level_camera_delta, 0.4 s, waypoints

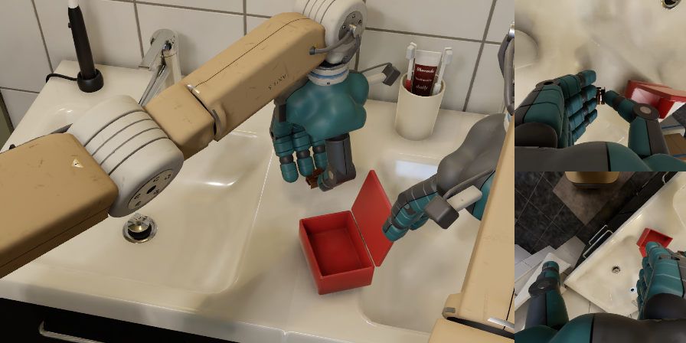R 230 561 413, 0 100 0, -54 0 84, 156, tips 0 -96 181, 43 93 184, 14 93 184, -14 93 184, -43 93 184. L 92 749 732, 2 100 -3, 40 -4 -92, 12, tips 0 20 179, 43 -18 183, 14 -18 183, -14 -18 183, -43 -18 183. Camera 1666, 0 72 70, 100 1 0

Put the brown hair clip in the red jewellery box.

R500467499500500500500 L500466500500500500488t500487495i500506498m500507497r500507497l500506498
